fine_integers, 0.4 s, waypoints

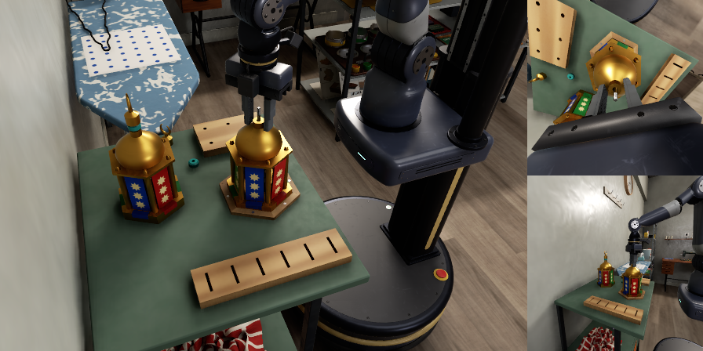R 445 113 191, 0 1 -100, -64 77 0, 32. Base. Camera 671 752 683, -25 -68 -68, -94 34 0
44548,11277,19082,-10714,29462,62,3182,0,0,0

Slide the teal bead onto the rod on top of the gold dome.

44479,11270,19559,-10710,29448,72,3182,0,19,0
